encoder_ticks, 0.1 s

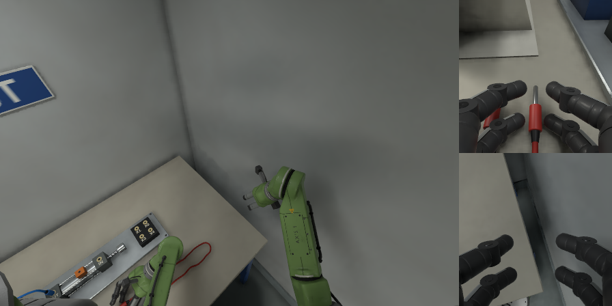R joints -10 -22 50 92 149 117 -147, 498 -87 209, 37 21 -91, 50 -87 0, 40, tips 18 -28 146, 18 28 147, -18 27 146, -18 -28 146. L joints 1 -23 20 75 76 145 -20, 185 369 28, -56 66 -50, 76 64 0, 18, tips 18 17 146, 18 -16 147, -18 -18 147, -18 17 147. Torso joints 840. Base. Camera 111 2 867, 68 2 -73, 3 -100 0
1933,1794,2616,3093,3739,3384,380,40,18,-28,146,18,28,147,-18,27,146,-18,-28,146,2064,1790,2281,2896,2915,3695,1816,18,18,17,146,18,-16,147,-18,-18,147,-18,17,147,840,0,0,2048

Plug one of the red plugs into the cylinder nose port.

1933,1794,2616,3093,3739,3385,380,40,18,-29,147,18,28,147,-18,28,146,-18,-28,146,2064,1789,2281,2897,2914,3695,1815,8,18,13,147,18,-10,147,-18,-12,147,-18,11,147,840,0,0,2048
